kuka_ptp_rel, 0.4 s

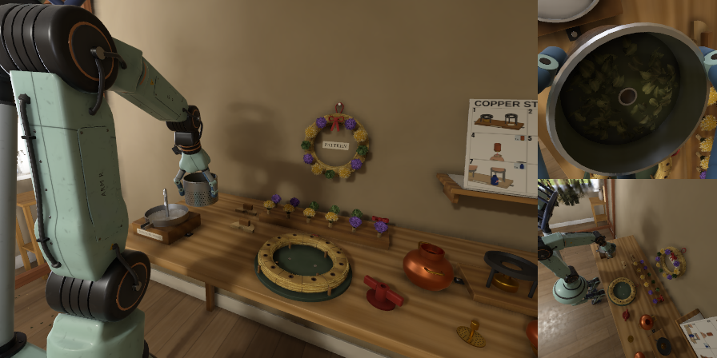R joints -10 -20 120 -2 44 58, 385 65 191, 39 8 -92, 64 -74 21, 110, tips 0 -65 147, 55 32 148, -54 29 147. Torso joints 101. Base. Camera -291 -394 456, 91 29 -28, 32 -95 3

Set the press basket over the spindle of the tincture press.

PTP_REL {A1 -11.85, A2 6.74, A3 -13.20, A4 -2.10, A5 6.69, A6 0.19}
GRIP(95.5)
